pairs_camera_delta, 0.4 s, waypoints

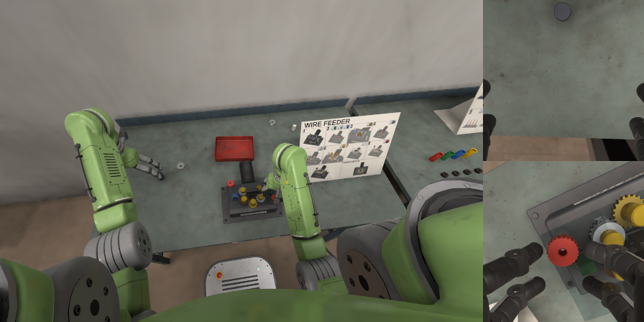R 134 127 744, 0 53 85, -96 -22 14, 35, tips 18 -26 146, 18 26 146, -18 26 147, -18 -26 147. L -368 48 679, 0 53 85, 99 -12 7, 126, tips 18 74 147, 18 -74 147, -18 -74 147, -18 74 147. Base. Head -8 58. Camera 823, 0 -53 -85

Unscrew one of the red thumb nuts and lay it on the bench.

R: position x=+9 y=+5 z=-2 rotation rx=+0.2 ry=+17.9 rz=+28.6 grip=-1 thumb thumb_x=+0 thumb_y=-1 thumb_z=+0 index index_x=+0 index_y=+0 index_z=+0 middle middle_x=+0 middle_y=-1 middle_z=+0 ring ring_x=+0 ring_y=+1 ring_z=+0 | L: position x=+0 y=+0 z=+0 | base forward=+0 left=+0 turn_left=+0.0 | head pan=-0.1 tilt=-0.2
